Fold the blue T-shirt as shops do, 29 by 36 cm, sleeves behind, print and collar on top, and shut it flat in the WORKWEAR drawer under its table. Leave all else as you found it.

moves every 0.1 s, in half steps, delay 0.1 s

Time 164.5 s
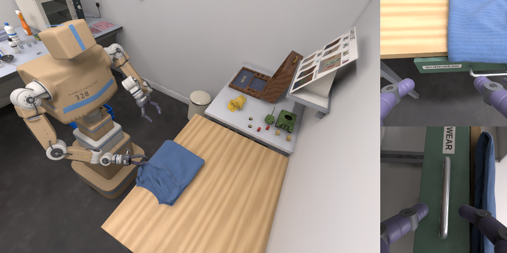C548 R459768410600503505503400500036t500473646i500526646e344732398 L469714456562569464450500414070t500544646i500457647e441719525

hold
R506496502
R514496502
R524498502
R534498503
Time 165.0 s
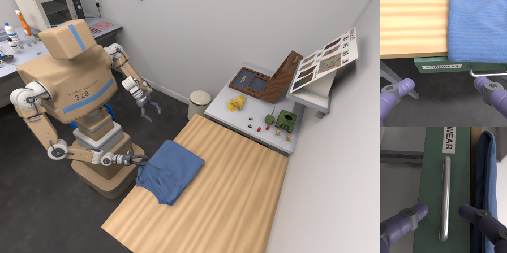C548 R461768410600503505503400500036t500473646i500526646e345732399 L469714456562569464450500414070t500544646i500457647e441719525

R539498502
R537498502
R531498502
R524498502
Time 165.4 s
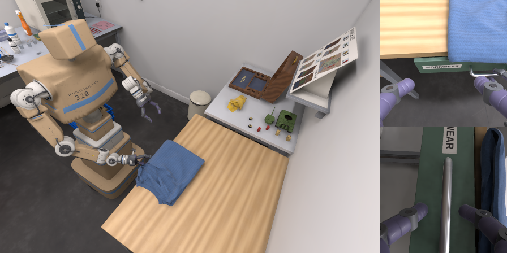C548 R469768410600503505503400500036t500473646i500526646e353730403 L469714456562569464450500414070t500544646i500457647e441719525

R516498500
R512496501
hold
hold
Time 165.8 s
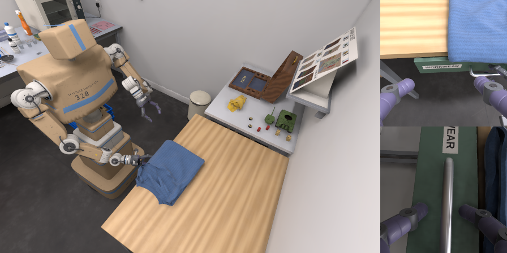C548 R473768411600503505503400500036t500473646i500526646e358729406 L469714456562569464450500414070t500544646i500457647e441719525

hold
R498496501t500505500i500496500
R498494501
Rt500505500i500496500
Rt500505500i500496500
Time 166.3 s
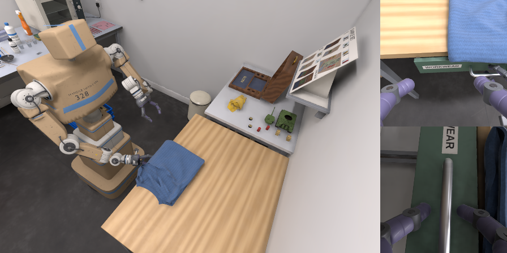C548 R473768411600504505504400500028t500478646i500523646e358729406 L469714456562569464450500414070t500544646i500457647e441719525

Rt500505500i500496500
Rt500505500i500496500
Rt500505500i500496500
Rt500505500i500496500
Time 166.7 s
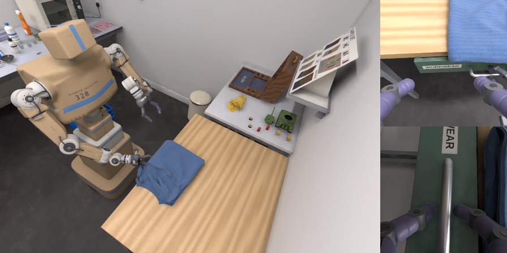C548 R473768411600504505504400500018t500483646i500518646e358729406 L469714456562569464450500414070t500544646i500457647e441719525

R498494501t500505500i500496500
Rt500505500i500496500
Rt500505500i500496500
R498496499t500505500i500496500
